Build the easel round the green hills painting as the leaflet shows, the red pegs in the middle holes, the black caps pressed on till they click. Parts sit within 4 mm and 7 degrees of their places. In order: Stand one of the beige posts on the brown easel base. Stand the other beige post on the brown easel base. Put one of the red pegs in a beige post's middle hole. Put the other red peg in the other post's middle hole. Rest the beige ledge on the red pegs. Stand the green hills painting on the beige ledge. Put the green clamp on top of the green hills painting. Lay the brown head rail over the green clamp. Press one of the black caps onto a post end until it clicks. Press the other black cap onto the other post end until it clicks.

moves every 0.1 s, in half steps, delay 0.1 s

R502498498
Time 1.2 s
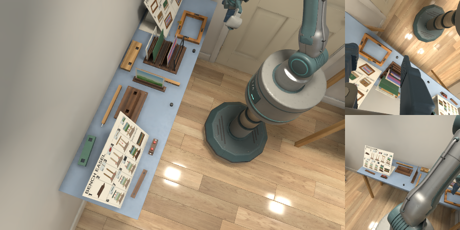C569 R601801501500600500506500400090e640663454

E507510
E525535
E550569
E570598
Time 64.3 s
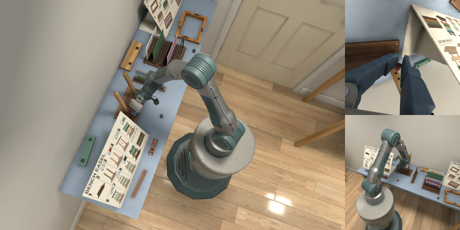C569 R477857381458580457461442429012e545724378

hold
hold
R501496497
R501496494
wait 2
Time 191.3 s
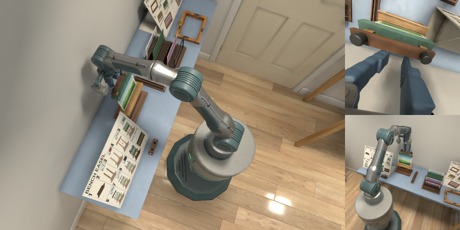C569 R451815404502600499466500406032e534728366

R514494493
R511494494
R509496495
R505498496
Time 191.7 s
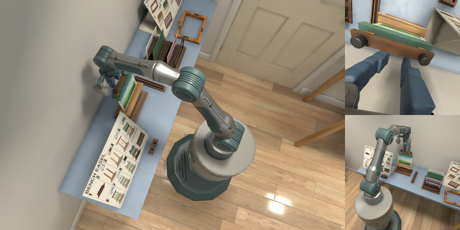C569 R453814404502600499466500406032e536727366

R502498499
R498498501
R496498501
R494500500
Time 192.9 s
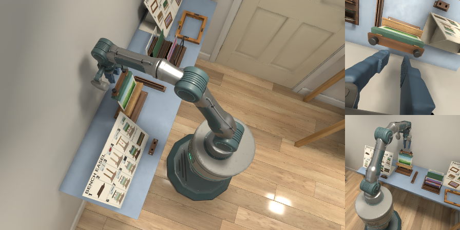C569 R457798402502600499466500406032e542722363

R587454469
R581464471
R570470475
R543482483
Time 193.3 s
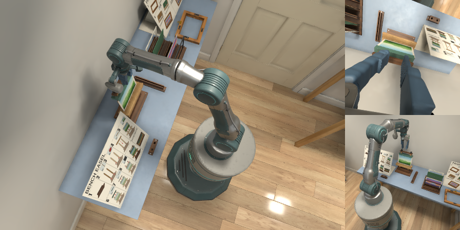C569 R473791397501600499466500406032e557713357

hold
hold
hold
R504496499
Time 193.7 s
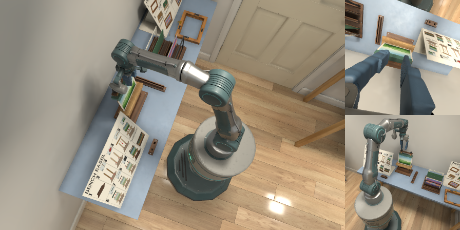C569 R474790396502600499466500406032e558712356

hold
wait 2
R504496499
hold
hold
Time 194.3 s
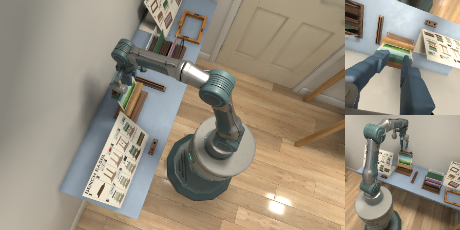C569 R475790396502600499466500406032e559712356

hold
R501498497
hold
hold
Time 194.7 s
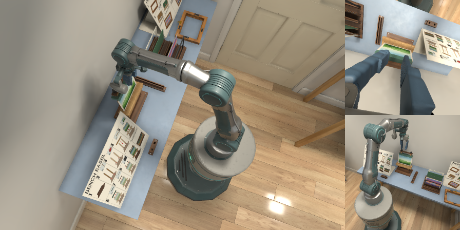C569 R475790396502600499466500406032e558712356

hold
hold
hold
hold
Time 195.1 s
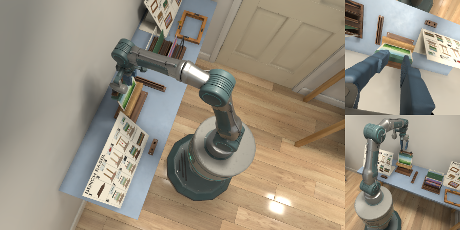C569 R475790396502600499466500406032e558712356

done
